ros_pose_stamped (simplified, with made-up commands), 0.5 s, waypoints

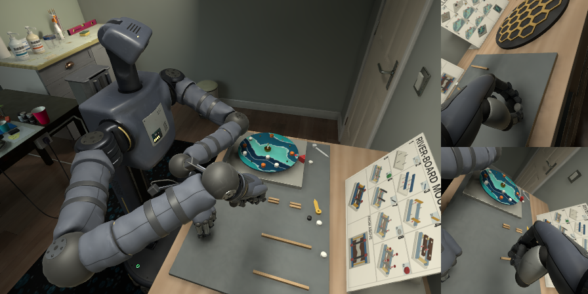R 506 -211 186, 0 0 -100, 34 94 0, 0, tips 21 44 80, 17 48 124, 6 44 75, -10 40 66, -23 39 60. L 367 -232 27, 0 0 -100, -77 64 0, 12, tips 14 -33 124, 23 -61 125, 6 -60 125, -10 -40 66, -21 -39 59. Base. Camera 609 -623 742, -28 72 -64, 95 32 -5
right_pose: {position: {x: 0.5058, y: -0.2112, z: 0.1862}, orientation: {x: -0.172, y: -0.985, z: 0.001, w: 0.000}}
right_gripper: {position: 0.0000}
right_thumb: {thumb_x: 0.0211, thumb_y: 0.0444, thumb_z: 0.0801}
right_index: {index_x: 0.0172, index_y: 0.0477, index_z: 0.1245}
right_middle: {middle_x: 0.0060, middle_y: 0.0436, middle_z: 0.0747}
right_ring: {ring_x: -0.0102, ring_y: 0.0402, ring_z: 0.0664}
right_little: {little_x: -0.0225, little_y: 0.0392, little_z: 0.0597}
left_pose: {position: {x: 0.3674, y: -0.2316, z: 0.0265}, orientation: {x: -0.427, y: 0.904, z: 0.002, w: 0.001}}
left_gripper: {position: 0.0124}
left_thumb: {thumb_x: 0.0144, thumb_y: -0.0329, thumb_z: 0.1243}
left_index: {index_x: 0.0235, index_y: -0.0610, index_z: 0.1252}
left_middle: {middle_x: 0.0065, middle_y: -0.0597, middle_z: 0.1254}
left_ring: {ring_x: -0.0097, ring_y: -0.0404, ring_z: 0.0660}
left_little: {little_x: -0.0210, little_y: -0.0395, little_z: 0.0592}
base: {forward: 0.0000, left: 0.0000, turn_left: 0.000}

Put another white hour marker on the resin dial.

right_pose: {position: {x: 0.5064, y: -0.2117, z: 0.1856}, orientation: {x: -0.172, y: -0.985, z: 0.001, w: 0.001}}
right_thumb: {thumb_x: 0.0210, thumb_y: 0.0445, thumb_z: 0.0799}
right_index: {index_x: 0.0173, index_y: 0.0474, index_z: 0.1244}
right_middle: {middle_x: 0.0060, middle_y: 0.0436, middle_z: 0.0746}
right_ring: {ring_x: -0.0102, ring_y: 0.0402, ring_z: 0.0663}
right_little: {little_x: -0.0225, little_y: 0.0392, little_z: 0.0596}
left_pose: {position: {x: 0.3734, y: -0.2150, z: 0.0432}, orientation: {x: -0.427, y: 0.904, z: 0.002, w: 0.002}}
left_gripper: {position: 0.0000}
left_thumb: {thumb_x: 0.0162, thumb_y: -0.0484, thumb_z: 0.1197}
left_index: {index_x: 0.0225, index_y: -0.0533, index_z: 0.1229}
left_middle: {middle_x: 0.0055, middle_y: -0.0525, middle_z: 0.1222}
left_ring: {ring_x: -0.0097, ring_y: -0.0404, ring_z: 0.0609}
left_little: {little_x: -0.0202, little_y: -0.0405, little_z: 0.0547}
